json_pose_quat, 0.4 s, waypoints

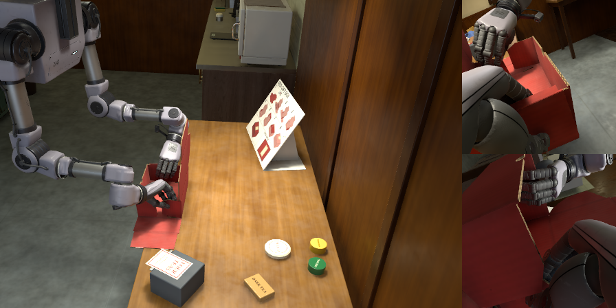R 465 -108 835, 58 28 -76, -4 95 32, 0, tips 15 38 123, 21 50 124, 5 52 124, -12 56 121, -28 49 109. L 364 104 816, -24 -22 -95, -21 96 -17, 3, tips 14 -42 121, 22 -60 124, 5 -61 122, -12 -61 121, -32 -65 109. Base. Camera 878 -1340 1763, -14 86 -49, 98 18 5
{"right": {"position": [0.465, -0.108, 0.835], "rotation": [0.304, 0.033, 0.938, 0.161], "gripper": 0.000, "thumb": [0.015, 0.038, 0.123], "index": [0.021, 0.050, 0.124], "middle": [0.005, 0.052, 0.124], "ring": [-0.012, 0.056, 0.121], "little": [-0.028, 0.049, 0.109]}, "left": {"position": [0.364, 0.104, 0.816], "rotation": [0.131, 0.095, -0.982, 0.098], "gripper": 0.003, "thumb": [0.014, -0.042, 0.121], "index": [0.022, -0.060, 0.124], "middle": [0.005, -0.061, 0.122], "ring": [-0.012, -0.061, 0.121], "little": [-0.032, -0.065, 0.109]}, "base": [0.000, 0.000, 0.000]}

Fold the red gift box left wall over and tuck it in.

{"right": {"position": [0.463, -0.107, 0.832], "rotation": [0.300, 0.042, 0.940, 0.158], "thumb": [0.021, 0.060, 0.114], "index": [0.019, 0.031, 0.114], "middle": [0.005, 0.046, 0.121], "ring": [-0.012, 0.053, 0.120], "little": [-0.029, 0.049, 0.109]}, "left": {"position": [0.367, 0.105, 0.815], "rotation": [0.142, 0.099, -0.980, 0.094], "gripper": 0.000, "thumb": [0.018, -0.070, 0.106], "index": [0.020, -0.041, 0.115], "middle": [0.005, -0.057, 0.121], "ring": [-0.012, -0.057, 0.120], "little": [-0.033, -0.064, 0.109]}}
